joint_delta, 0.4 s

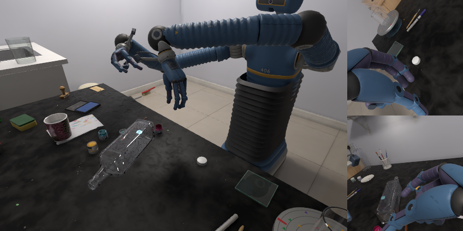R joints 82 47 -39 85 102 -56 38, 913 -269 223, -4 89 -46, 99 9 8, 40, tips 16 2 143, 15 81 142, 6 35 81, -9 31 70. L joints 128 4 -109 62 88 -110 127, 911 -17 146, -1 2 -100, -21 -98 -1, 47, tips 15 -10 144, 24 -73 142, 6 -73 142, -9 -31 70. Torso joints 137. Camera 1340 444 459, -59 -63 -50, -72 69 -1

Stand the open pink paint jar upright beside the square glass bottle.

R499499500498501500498499t500500500i500500500m500500500r500500500 L555531462547552509496501t500500500m500500500r500500500
